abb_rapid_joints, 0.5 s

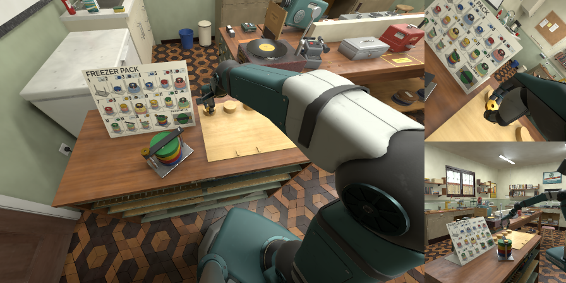R joints -52 11 101 31 0, 394 447 988, 1 0 -100, 61 79 0, 22, tips 15 27 124, 21 64 126, 4 64 125. Torso joints 481. Base. Head 30 56. Camera 2 208 1421, 49 28 -83, 49 -87 0
MoveAbsJ [-51.7,10.8,100.7,31.4,-0.5], vmax, fine, tool0;
g_MoveTo 22.0;
Set_thumb [15.2,27.2,124.3];
Set_index [21.0,64.2,125.9];
Set_middle [4.0,64.2,125.1];
Set_torso [481.0];
Set_base [0.0,0.0,0.0];
Set_head [29.7,55.9];

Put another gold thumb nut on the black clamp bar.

MoveAbsJ [-64.6,8.7,99.4,35.0,0.1], vmax, fine, tool0;
g_MoveTo 7.5;
Set_thumb [16.9,41.6,120.0];
Set_index [20.4,53.3,122.8];
Set_middle [4.3,59.8,123.5];
Set_base [0.0,0.1,0.0];
